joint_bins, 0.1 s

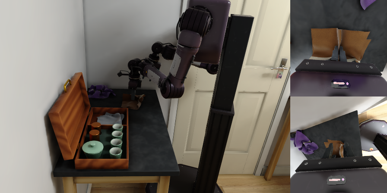R joints -24 8 -13 132 8 -92 88, 361 -168 118, 24 5 -97, -95 -17 -25, 37. L joints 10 -3 -49 87 44 -96 15, 401 -27 30, 2 0 -100, 18 -98 0, 3. Torso joints 835. Base. Camera -9 1132 600, 25 -87 -41, -95 -30 6

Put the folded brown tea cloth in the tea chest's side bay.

128 128 128 128 128 128 128 85 131 131 124 132 129 123 131 11 128 128 128 128
